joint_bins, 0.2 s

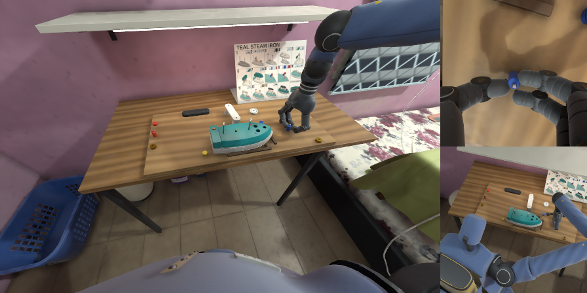R joints 128 47 -126 120 -73 18 132, 660 -296 37, 0 0 -100, 90 43 0, 6, tips 0 -17 158, 15 15 160, -15 9 159. Torso joints 466. Base. Head 3 48. Camera 134 -2 480, 67 3 -74, 5 -100 0

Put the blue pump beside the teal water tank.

129 128 127 128 128 129 128 0 128 128 128 128 128 128 128 127 128 128 128 128 128 128 128
